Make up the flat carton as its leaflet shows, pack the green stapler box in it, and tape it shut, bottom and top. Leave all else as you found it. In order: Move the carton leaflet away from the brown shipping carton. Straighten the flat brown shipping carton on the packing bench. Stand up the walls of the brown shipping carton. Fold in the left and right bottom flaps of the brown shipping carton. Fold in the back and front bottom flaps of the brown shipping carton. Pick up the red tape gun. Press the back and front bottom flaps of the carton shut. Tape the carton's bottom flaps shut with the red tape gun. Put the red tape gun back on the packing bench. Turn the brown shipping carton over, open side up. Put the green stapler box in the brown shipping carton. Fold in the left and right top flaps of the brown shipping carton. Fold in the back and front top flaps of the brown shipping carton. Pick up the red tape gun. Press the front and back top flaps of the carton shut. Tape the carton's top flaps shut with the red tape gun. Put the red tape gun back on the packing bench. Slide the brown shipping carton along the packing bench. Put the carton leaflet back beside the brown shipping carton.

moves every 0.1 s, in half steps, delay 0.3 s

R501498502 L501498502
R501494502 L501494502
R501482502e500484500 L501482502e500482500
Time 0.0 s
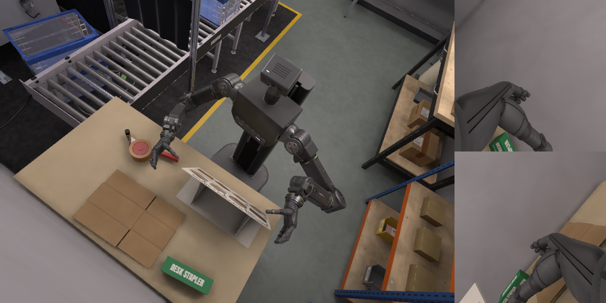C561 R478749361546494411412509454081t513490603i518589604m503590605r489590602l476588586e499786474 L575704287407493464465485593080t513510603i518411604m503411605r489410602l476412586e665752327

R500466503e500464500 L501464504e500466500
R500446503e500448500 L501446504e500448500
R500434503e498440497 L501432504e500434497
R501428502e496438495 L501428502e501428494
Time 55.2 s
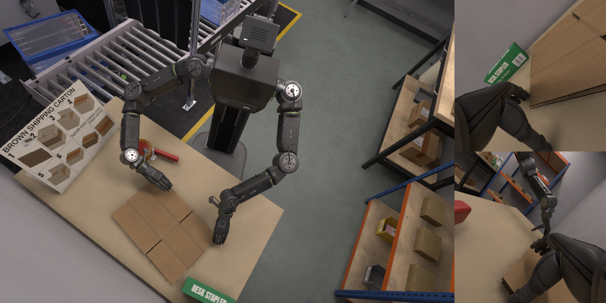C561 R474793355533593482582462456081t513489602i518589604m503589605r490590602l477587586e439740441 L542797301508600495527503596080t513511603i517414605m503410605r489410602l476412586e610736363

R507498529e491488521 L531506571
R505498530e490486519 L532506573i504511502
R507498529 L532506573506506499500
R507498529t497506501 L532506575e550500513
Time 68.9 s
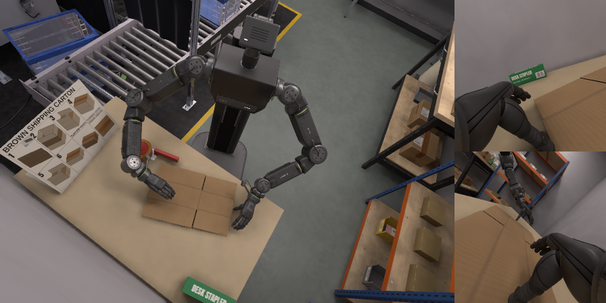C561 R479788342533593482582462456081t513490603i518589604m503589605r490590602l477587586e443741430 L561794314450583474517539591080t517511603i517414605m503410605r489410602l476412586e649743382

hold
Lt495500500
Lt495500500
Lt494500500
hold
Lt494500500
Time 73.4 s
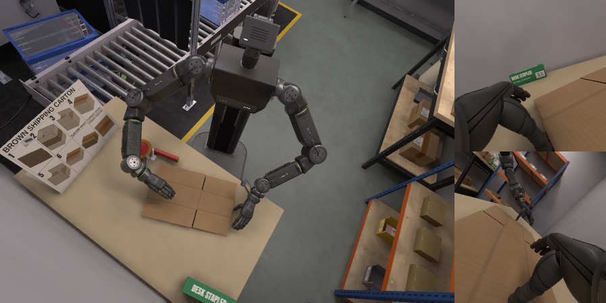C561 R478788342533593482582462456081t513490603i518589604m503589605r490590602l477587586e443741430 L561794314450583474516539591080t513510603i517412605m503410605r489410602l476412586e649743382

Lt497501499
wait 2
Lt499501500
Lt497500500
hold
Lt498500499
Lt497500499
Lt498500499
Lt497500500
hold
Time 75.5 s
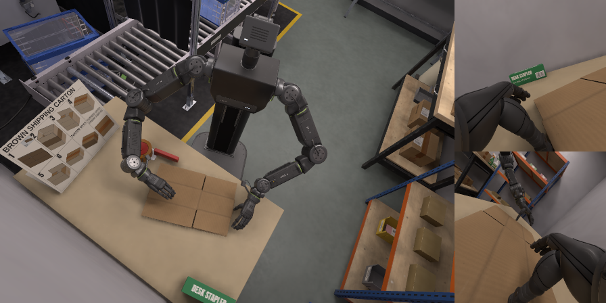C561 R478788342533593482582462456081t513490603i518589604m503589605r490590602l477587586e443741430 L561794315450583474516539591080t513510603i517412605m503410605r489410602l476412586e649743382

Lt499499500
Lt501500500
Lt498499500
Lt498499500
Lt496499500
Lt497499500
Lt500499500
Lt498499500
hold
Lt496499500
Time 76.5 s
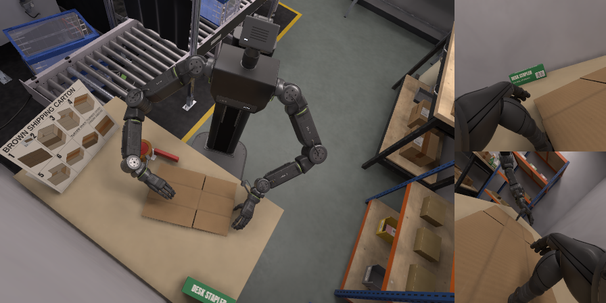C561 R478788342533593482582462456081t513490603i518589604m503589605r490590602l477587586e443741430 L561794315450583474516539591080t513510602i517412605m503410605r489410602l476412586e649743382

Lt497499500
hold
Lt501500500
Lt497499500
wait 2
Lt498499499
Lt497499500
hold
R495500503 Lt501498500
R487500505 L502502500t498497500
R471500509 Lt499496501
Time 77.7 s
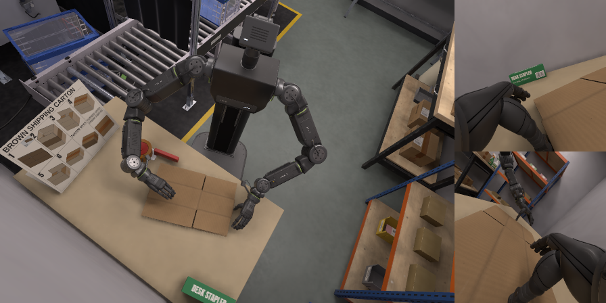C561 R478788342533593482582462456081t513490603i518589604m503589605r490590602l477587586e443741430 L561794315450583474516539591080t513510602i517412605m503410605r489410602l476412586e649743382

R458502512 Lt496497501
R450506514 Lt497497501
R450512514 Lt500498500
R459518510 Lt497498500
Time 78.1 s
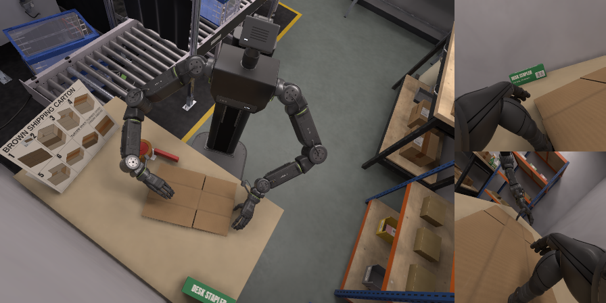C561 R476788343533593482582462456081t513490603i518589604m503589605r490590602l477587586e442741431 L561794315450583474516539591080t514509602i517412605m503410605r489410602l476412586e649743382

R475524508 Lt498499500
R493524504 Lt497499500
R506520501
R518512498 Lt499499500
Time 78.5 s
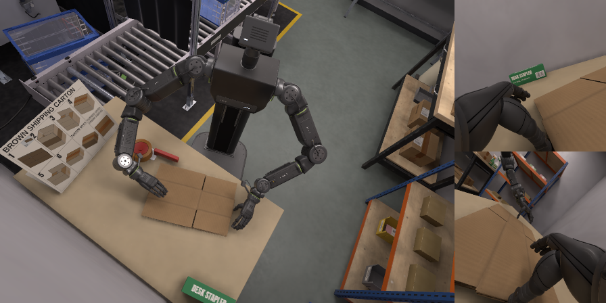C561 R468790345533593482582462456081t513490603i518589604m503589605r490590602l477587586e443741431 L561794315450583474516539591080t513507603i517412605m503410605r489410602l476412586e649744382

R526504496 Lt497499500
R530500495
R532498494e502498493 Lt501499500
R529498493
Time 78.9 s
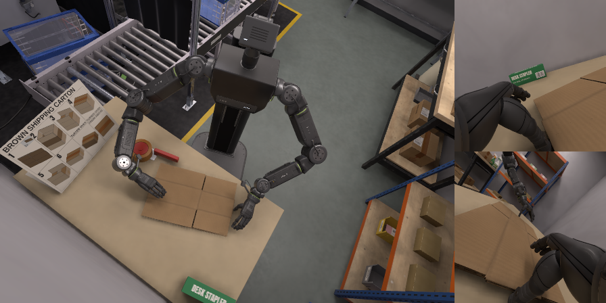C561 R469794345533593482582462456081t513490603i518589604m503589605r490590602l477587586e444742430 L561794315450583474516539591080t513507603i517412605m503410605r489410602l476412586e649744382

R531498493t500501501 Lt499499500
R530498495t500503501 Lt501500500
R526498496t501506502 Lt503500500
R520498497t502509503 Lt501500500
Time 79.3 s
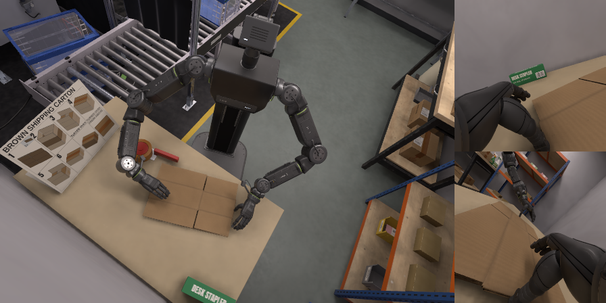C561 R473793344533593482582463456081t512486602i518589604m503589605r490590602l477587586e444742430 L561794314450583474516539591080t511507602i517412605m503410605r489410602l476412586e649743382

Rt504511504
Rt504512504 Lt504500501
Rt505513505 Lt505500501
Rt505515505
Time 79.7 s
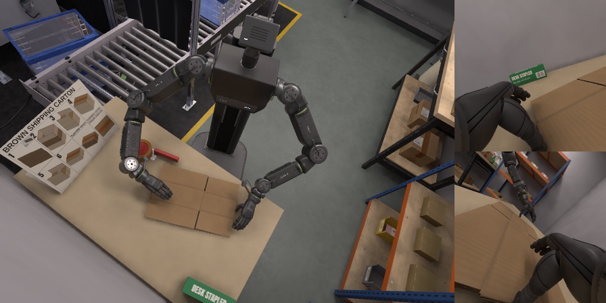C561 R476793343532593482582463456081t510483600i518589604m503589605r490590602l477587586e444742429 L562794314451583474517539591080t506506602i517412605m503410605r489410602l476412586e650743382

Rt506517506
R508500500t506519506 Lt504500501
Rt506520506 Lt505501501
Rt506521506
Rt506521506 Lt506501501
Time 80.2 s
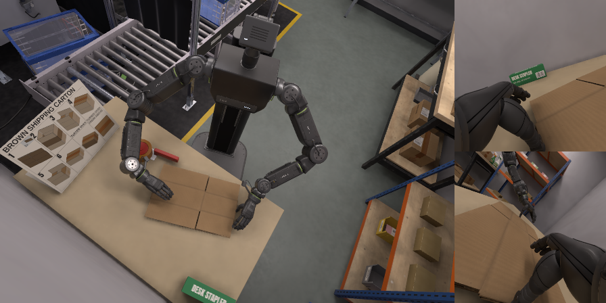C561 R476793343532593482582463456081t511482600i518589604m503589605r490590602l477587586e444742429 L562794314451583474517539591080t505505602i517412605m503410605r489410602l476412586e650743382

Lt506501501
hold
Lt506501501
R510498498 Lt506501501
R512498497
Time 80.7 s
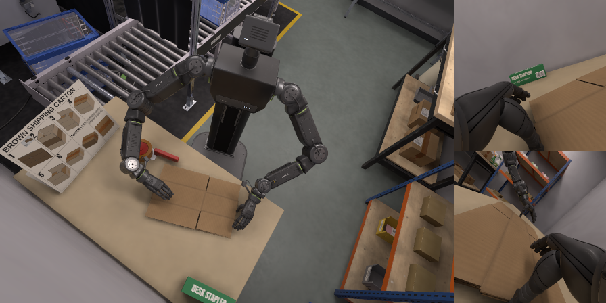C561 R476793343532593482582463457081t513485602i518589604m503589605r490590602l477587586e444742429 L562794314451583474517539591080t502505602i517412605m503410605r489410602l476412586e650742382

R514498497
R518496498t505520505
R518494498
R518490498t504521506
R518486498
R518484498
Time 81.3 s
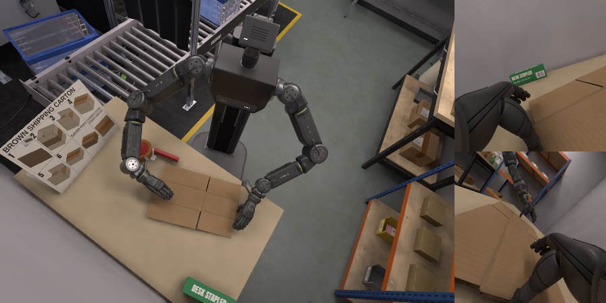C561 R477793343532593482582463456081t513484601i518589604m503589605r490590602l477587586e444742429 L562794314451583474517538591080t500505601i517412605m503410605r489410602l476412586e650742382

R518482498t505524507
R516482496t506526507
R516482496t506528508
R516484496t506529508
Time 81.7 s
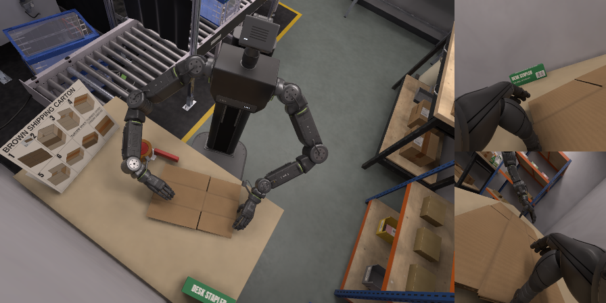C561 R478791343532593482582463456081t511482600i518589604m503589605r490590602l477587586e444742430 L562793314451583474518538591080t499505601i517412605m503410605r489410602l476412586e650742382

R516486496t507529507
Rt507530507 Lt511502502
R514494499t507531507
Rt507531507 Lt512502502
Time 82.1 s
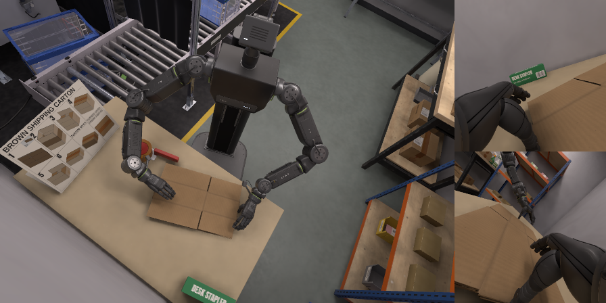C561 R479789342532593482582464456081t511483600i518589604m503589605r490590602l477587586e443741430 L562793314451583474518538591080t497505600i517412605m503410605r489410602l476412586e650742382

hold
hold
R512494497
R512486497500500498500t508530507
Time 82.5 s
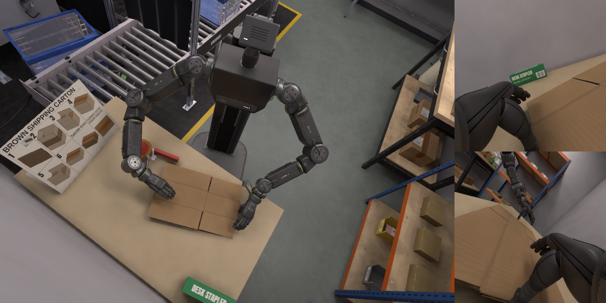C561 R479788342532593482582464456081t511485601i518589604m503589605r490590602l477587586e443740430 L562793314451584474518538591080t495505600i517412605m503410605r489410602l476412586e650742382

R512474497500500500500t508529506
R512462499t508528506 L491508504499498506500
R516452498502500501500 L493508504500498510500
R520444497502500501500t507526505 L493508504501498514500
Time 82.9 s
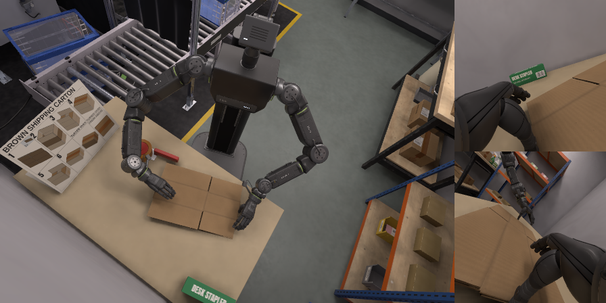C561 R479787342532593483583464457081t512486601i518589604m503589605r490590602l477587586e443740430 L562793314451584474518538591080t495505600i517412605m503410605r489410602l476412586e650742382

R529438493503500503500t507526505 L495508503503500520500
R539436491503502503500t507527505e489470488 L497508503503500528500
R549434488 L497510503504500534500
R561436488502500501500t507530506 L497510503504500536500
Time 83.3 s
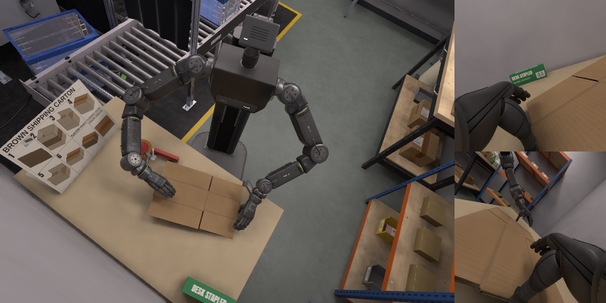C561 R479779342529594484584467456081t513486602i518589604m503589605r490590602l477587586e440736430 L563793314449582475517538591080t495505600i517412605m503410605r489410602l476412586e650742383

R570440485502500500500t507533507 L497512503505498538500
R574444482502500500500 L497514503505498538500
R580454481502500500500 L497516503505496538500
R585462478502500501500 L494518501505496538500
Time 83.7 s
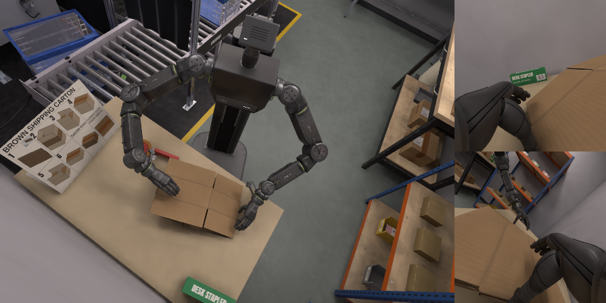C561 R486769341526595485584470456081t514491604i518589604m503589605r490590602l477587586e439731427 L563793314437574478513538592080t496505600i517412605m503410605r489410602l476412586e652746387

R589474477503500503500t505525504 L494520501504494536500t511504501
R595484475503500503500t505524504 L490520502504494536500
R597496475503500503500 L488520503504494532500
R597508475502500501500t506524504e537502448 L486518501503494530500
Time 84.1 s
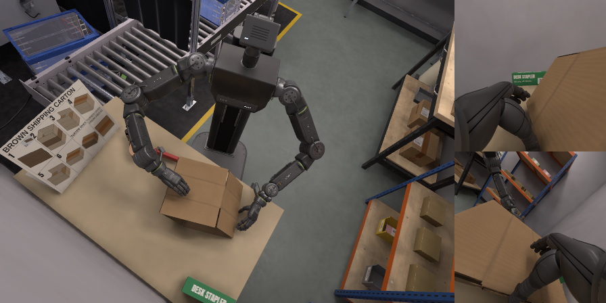C561 R497760338523597487585474455081t513489603i518589604m503589605r490590602l477587586e442728420 L565793314425563481506535593079t498504601i517412605m503410605r489410602l476412586e650753393

R593518476502500500500 L493512498501496522500
R584520480 L505506497499498515500t503504500
R567520486502502501500t502508501m499490503 L523494492496500507500t504503500
R553520489t501504501i499494503m499487504 L547480489494504499500t502502500
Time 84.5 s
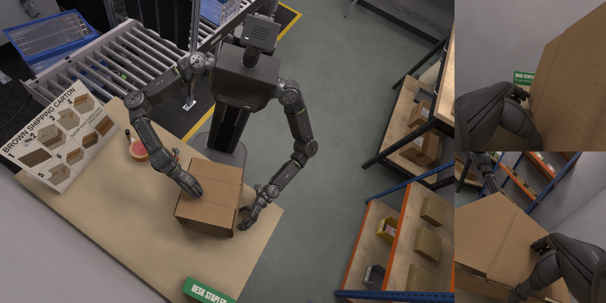C561 R511757335519598489586478455081t515500606i518592603m504597603r490590602l477587586e447728411 L566794314416552482500532595080t507504602i517412605m503410605r489410602l476412586e646760399

R539518493t500500501i499493503m499486504 L570456483490508492500t502501500
R534514494500500500500t499496500m500489502 L586434481487514487500
R528516495t498494499m499489502 L590412480481522480500t502503501e573420478
R528520495500500500500t498492498i500497501m500489502 L586396481475528475500e570410475
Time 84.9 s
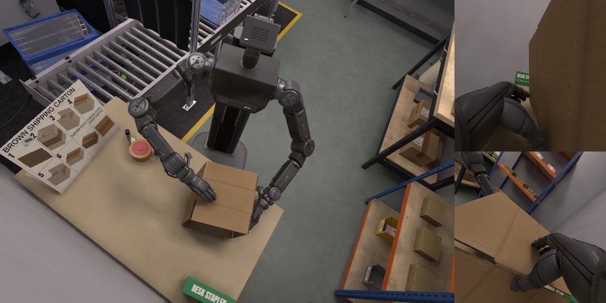C561 R522759332519598490586478454075t517505607i518590604m504594604r490590602l477587586e452729406 L570793312415549483500533594080t510507602i517412605m503410605r489410602l476412586e649759400

R528524495t498492498 L575384486471536472500t500503500
R530526495500500500500t498492498m500489502 L566380490466540471500t501502500
R532530494t498494498 L552382496462544472500
R530532495t499496499i500499501m501488502 L539390501459546475500
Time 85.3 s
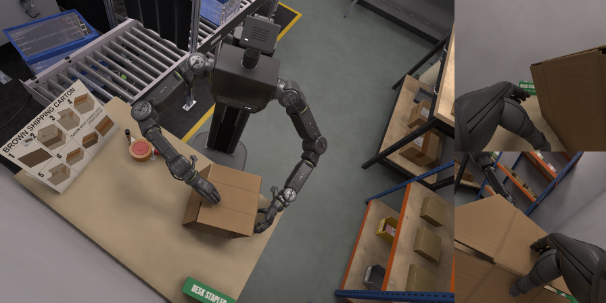C561 R527760331520597489586477455080t515498606i517588605m503592605r490590602l477587586e455730404 L584780309419557487515543589080t512509604i517412605m503410605r489410602l476412586e661745397

R526532496t499498499 L522404507460546479500
R520530497m501487502 L509418512463542482500
R518524498i500502500m500491501 L497434515466538486500
R516520498m500494500 L494444516471534489500
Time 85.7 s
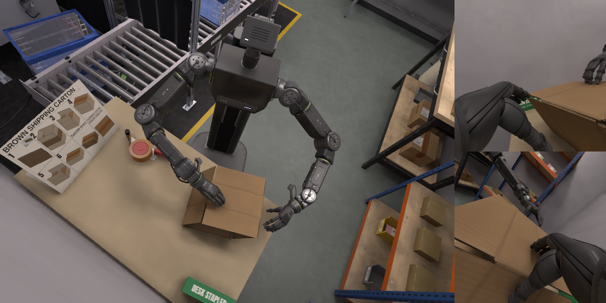C561 R533764329521597489586476455081t513490604i517588605m503590605r490590602l477587586e458733402 L593762309426566492542555572080t513511603i517412605m503410605r489410602l476412586e666734394

R512516499i500503499m499496500 L491458514475528492500
R508512500m499498500 L493470512483520496500
Rm499500500 L494482508489512498500
Rm500501500
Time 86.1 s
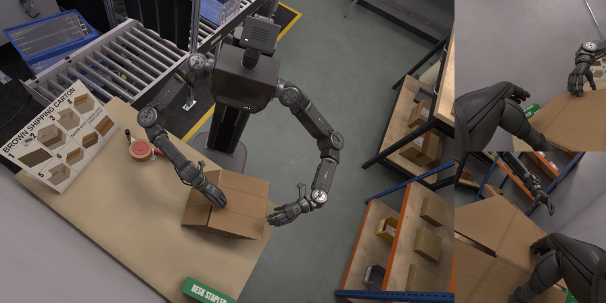C561 R536768329520597489586477455081t513490603i517588605m504583606r490590602l477587586e461734401 L593752311430571494560562551080t513511603i517412605m503410605r489410602l476412586e666731391

Rm500502500
Rm500503500
R500500502m500504500
Rm500504500
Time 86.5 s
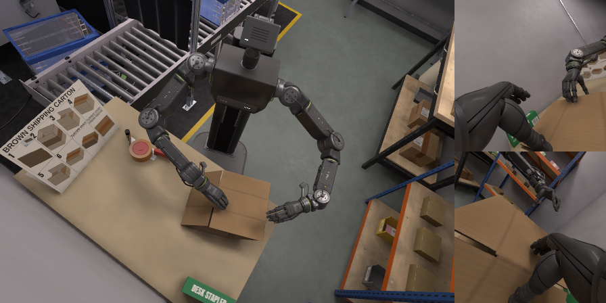C561 R537769329520597489586477455081t513490603i517589604m503584606r490590602l477587586e461734401 L593749312431572495564564543080t513511603i517412605m503410605r489410602l476412586e665731390

Rm500504500
hold
R497500503m500502499 L497498505
hold
